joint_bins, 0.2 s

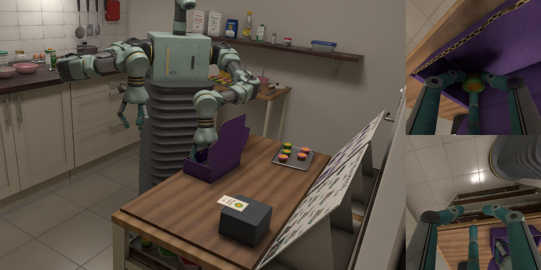R joints 80 52 -69 112 136 -131 17, 459 -272 991, 0 0 -100, 0 100 0, 42, tips 0 -29 147, 25 14 147, -25 15 147. L joints 78 2 -87 67 93 -98 40, 612 -34 869, 26 2 -97, -55 83 -13, 34, tips 0 25 146, 21 -12 146, -23 -13 146. Torso joints 371. Base. Camera 1695 -468 1454, -87 33 -37, 32 94 8

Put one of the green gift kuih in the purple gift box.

128 128 128 128 128 128 128 75 128 128 128 128 128 128 128 128 128 126 128 127 128 124 130 126 35 128 128 128 128 128 128 128 128 128 128 128 128 128
